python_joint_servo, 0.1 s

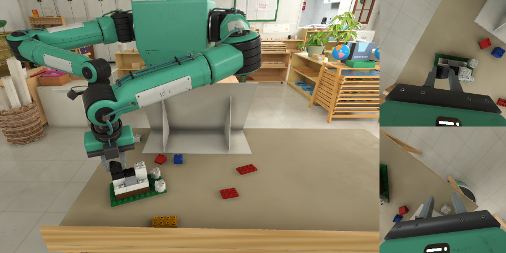R joints 80 43 -98 122 -104 81 110, 451 -150 847, -1 0 -100, -49 -87 0, 46. L joints 84 12 -99 64 105 -79 -96, 654 5 843, -22 -16 -96, -57 82 0, 31. Torso joints 610. Base. Camera 1082 336 1211, -86 -23 -45, -25 97 -1
right.servo_j([1.403, 0.747, -1.714, 2.127, -1.809, 1.419, 1.918])
right.gripper.move(0.046)
left.servo_j([1.460, 0.206, -1.733, 1.111, 1.837, -1.375, -1.679])
left.gripper.move(0.031)
torso.move(0.610)
base.move(0.000, 0.000, 0.000)

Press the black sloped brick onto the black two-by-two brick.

right.servo_j([1.407, 0.749, -1.712, 2.134, -1.807, 1.423, 1.922])
left.servo_j([1.470, 0.215, -1.736, 1.131, 1.840, -1.374, -1.668])
left.gripper.move(0.017)
torso.move(0.609)
